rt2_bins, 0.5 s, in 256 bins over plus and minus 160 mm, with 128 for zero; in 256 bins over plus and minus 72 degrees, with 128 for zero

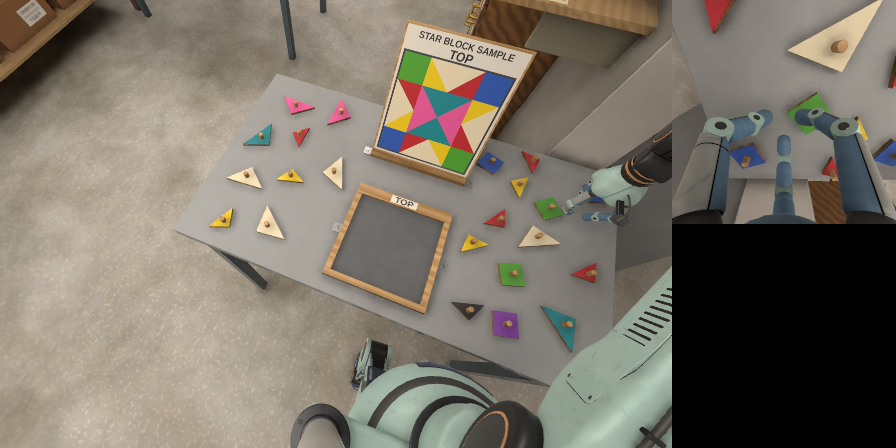R 538 -208 57, -1 -1 -100, 52 86 -1, 30, tips 0 -23 147, 20 11 147, -20 12 147. Base. Head 21 67. Camera 26 231 714, 37 14 -92, 36 -93 0

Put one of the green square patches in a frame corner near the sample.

0 138 160 128 128 127 128 200 128 128 128 128 128 128 128 128 128 128 128 128 128 128
